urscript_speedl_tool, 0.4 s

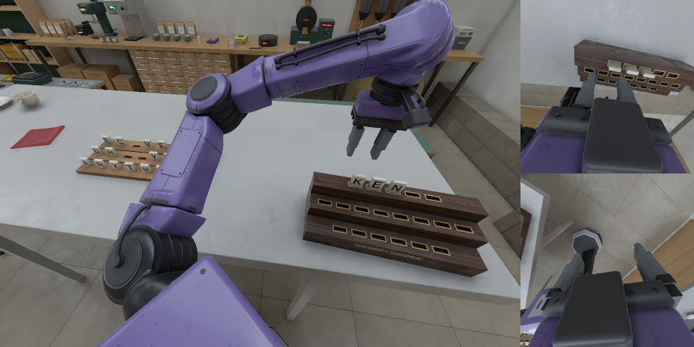R 636 171 -181, 0 100 0, 58 0 -82, 94. L 231 278 341, 1 100 1, 98 -1 -22, 42. Base. Head 45 46. Camera 1557, 0 72 69, 100 0 0

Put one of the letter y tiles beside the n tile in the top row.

speedl(in_tool([0.000, 0.000, 0.000, 0.00, 0.00, 0.00]), a=5) # right
rq_move(0) # right
speedl(in_tool([0.006, -0.216, 0.105, -0.01, -0.01, -0.02]), a=5) # left
rq_move(142) # left
set_base([0.000, 0.000, 0.000])
set_head([0.00, 0.00])
